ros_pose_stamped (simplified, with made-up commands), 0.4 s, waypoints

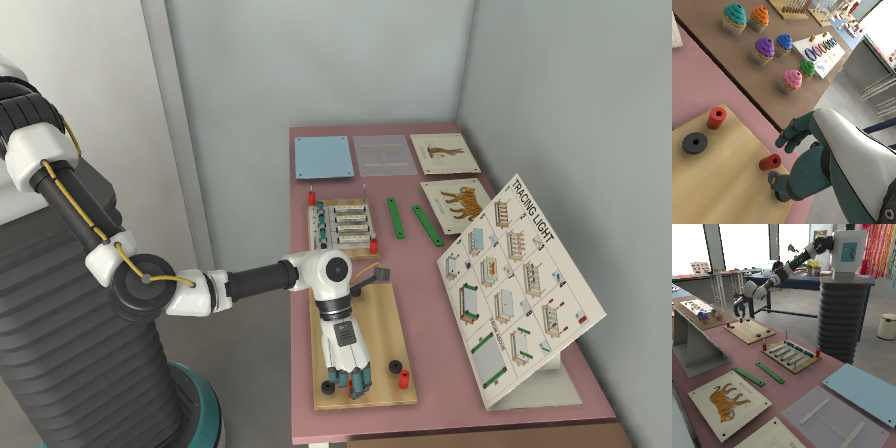R 279 -699 63, 0 0 -100, -42 -91 0, 32, tips 15 23 124, 24 70 126, 6 70 125, -10 40 66, -22 39 59. Base. Camera -157 -1098 906, 55 56 -62, 72 -69 1
pose: {position: {x: 0.2786, y: -0.6993, z: 0.0631}, orientation: {x: -0.977, y: 0.214, z: 0.000, w: 0.001}}
gripper: {position: 0.0317}
thumb: {thumb_x: 0.0150, thumb_y: 0.0234, thumb_z: 0.1243}
index: {index_x: 0.0238, index_y: 0.0699, index_z: 0.1258}
middle: {middle_x: 0.0060, middle_y: 0.0703, middle_z: 0.1252}
ring: {ring_x: -0.0098, ring_y: 0.0400, ring_z: 0.0662}
little: {little_x: -0.0218, little_y: 0.0393, little_z: 0.0591}
base: {forward: 0.0000, left: 0.0000, turn_left: 0.000}

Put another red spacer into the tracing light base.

pose: {position: {x: 0.2799, y: -0.6997, z: 0.0457}, orientation: {x: -0.978, y: 0.209, z: 0.003, w: -0.001}}
gripper: {position: 0.0319}
thumb: {thumb_x: 0.0149, thumb_y: 0.0235, thumb_z: 0.1243}
index: {index_x: 0.0235, index_y: 0.0705, index_z: 0.1258}
middle: {middle_x: 0.0060, middle_y: 0.0702, middle_z: 0.1252}
ring: {ring_x: -0.0100, ring_y: 0.0402, ring_z: 0.0654}
little: {little_x: -0.0216, little_y: 0.0393, little_z: 0.0592}
base: {forward: 0.0000, left: -0.0001, turn_left: 0.000}
